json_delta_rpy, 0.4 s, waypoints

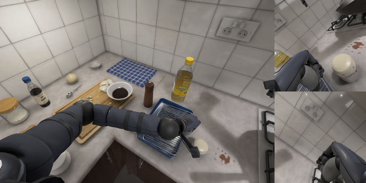R 586 -328 266, 40 -8 -91, 89 -20 40, 0, tips 21 44 80, 17 48 125, 6 44 74, -10 40 66, -22 39 60. L 484 -113 52, 24 -19 -95, -74 59 -31, 0, tips 21 -44 80, 17 -48 125, 6 -43 74, -10 -40 67, -23 -39 60. Base. Head 18 45. Camera 127 26 601, 67 22 -71, 32 -95 0

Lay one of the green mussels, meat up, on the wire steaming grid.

{"right": {"position": {"x": 0.1, "y": -0.3, "z": -0.1}, "thumb": {"thumb_x": 0.0, "thumb_y": 0.1, "thumb_z": 0.0}, "index": {"index_x": -0.2, "index_y": -0.7, "index_z": 0.1}, "middle": {"middle_x": -0.2, "middle_y": -0.2, "middle_z": 0.6}, "ring": {"ring_x": -0.6, "ring_y": -0.2, "ring_z": 1.1}, "little": {"little_x": -0.5, "little_y": -1.0, "little_z": 1.1}}, "left": {"position": {"x": 3.8, "y": 20.2, "z": -4.0}, "rotation": {"roll": 0.1, "pitch": 0.1, "yaw": 0.0}, "thumb": {"thumb_x": 0.2, "thumb_y": -0.1, "thumb_z": 0.9}, "index": {"index_x": -0.2, "index_y": -0.5, "index_z": 0.1}, "middle": {"middle_x": 0.0, "middle_y": 0.0, "middle_z": -0.1}, "ring": {"ring_x": 0.0, "ring_y": 0.0, "ring_z": -0.1}, "little": {"little_x": 0.2, "little_y": 0.6, "little_z": 0.7}}, "head": {"pan": -0.5, "tilt": -0.1}}
